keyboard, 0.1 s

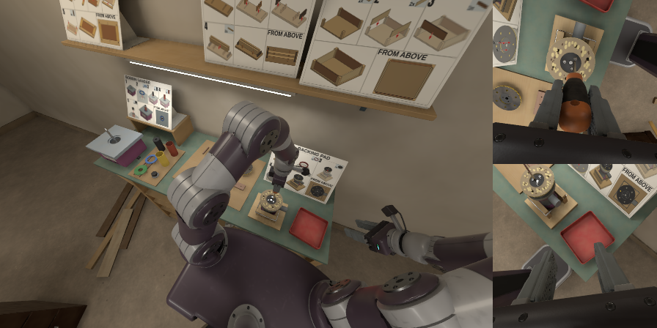R 383 601 171, -29 82 49, 87 1 50, 50. L 138 642 367, 1 100 1, -34 1 -94, 33. Base. Camera 977, 0 80 61, 100 0 0

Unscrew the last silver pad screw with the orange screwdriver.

L> a1 e12 x33
